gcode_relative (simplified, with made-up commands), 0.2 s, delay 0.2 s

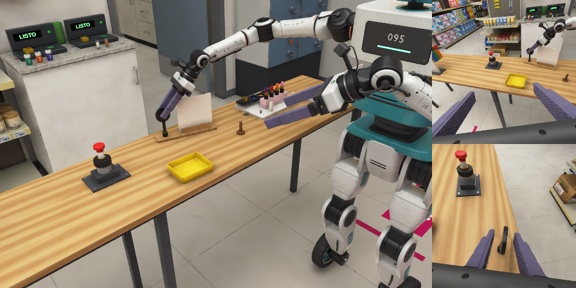R 572 -663 916, 64 -19 -74, -28 -96 0, 43. L 573 -57 1130, 32 -80 -50, -93 -37 0, 128. Base. Camera 1216 485 1531, -53 -67 -51, -77 64 -4

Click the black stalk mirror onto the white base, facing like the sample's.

T1 G91 G1 X0.0 Y0.0 Z-0.5 A0.0 B0.0 C0.0 S2.7
